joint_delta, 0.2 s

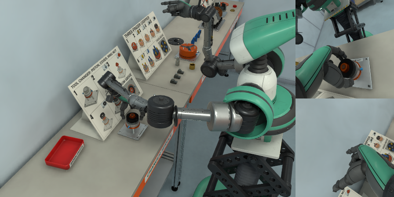R joints 62 17 -7 128 2 -96 105, 550 -222 469, 88 46 -8, 46 -89 -3, 72, tips 15 -12 123, 15 106 124, 6 44 75, -10 40 66, -21 39 60. L joints 102 29 -100 57 128 -106 -123, 525 178 87, 0 0 -100, 89 45 0, 66, tips 15 -6 124, 24 -87 126, 7 -88 126, -10 -40 66, -21 -40 60. Torso joints 231. Base. Camera 16 1073 966, 35 -72 -60, -90 -43 0

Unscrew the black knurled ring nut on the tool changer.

R500500499500500500500499t500500500i500500500m500500500r500500501l500500500 L501510502513501513520484t500490500i500509500m500510500r500500500l500500500 B500500500
